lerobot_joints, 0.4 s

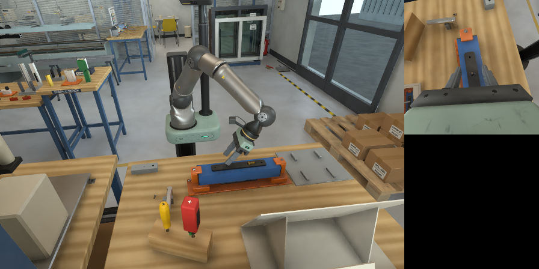R joints -17 37 20 86 -38 86 -37, 530 164 134, -4 -58 -81, -100 9 -1, 48. Torso joints 481. Base. Camera 1235 -1 716, -83 8 -54, 12 99 -4
{"j1.pos": -17.1, "j2.pos": 37.5, "j3.pos": 19.7, "j4.pos": 86.1, "j5.pos": -38.4, "j6.pos": 85.9, "j7.pos": -36.9, "grip.pos": 44, "t1.pos": 480.8, "forward.pos": 0.0, "left.pos": 0.0, "turn_left.pos": 0.0}

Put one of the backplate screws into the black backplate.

{"j1.pos": -6.4, "j2.pos": 34.1, "j3.pos": 16.4, "j4.pos": 86.0, "j5.pos": -25.2, "j6.pos": 84.1, "j7.pos": -29.3, "grip.pos": 44, "t1.pos": 480.8, "forward.pos": 0.0, "left.pos": 0.0, "turn_left.pos": 0.0}
